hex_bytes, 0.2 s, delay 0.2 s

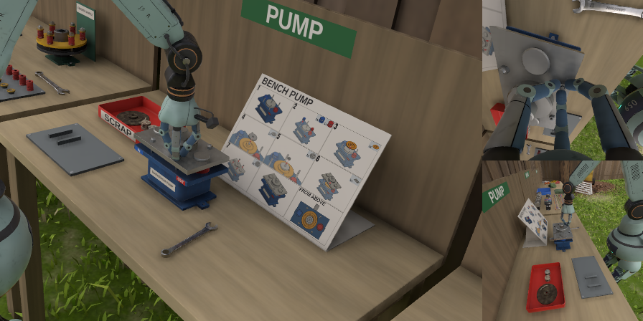R -77 614 1143, 1 100 9, -88 5 -47, 9, tips 0 -13 147, 11 7 147, -12 4 146. Base. Camera 758, 6 48 88, 99 -12 0

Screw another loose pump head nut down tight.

8057FF7EB8028042ACE61800800800800800800800800800800800800
